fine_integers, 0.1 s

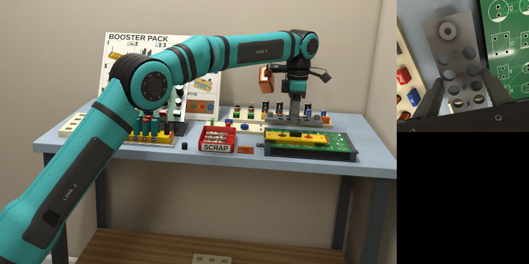R 713 -690 908, 0 0 -100, -100 2 0, 59. Camera -696 -525 1312, 94 9 -32, 10 -99 3
71328,-69049,90818,-22015,22366,15,5906

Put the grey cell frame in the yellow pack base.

68131,-63551,92679,-22008,22369,25,4926
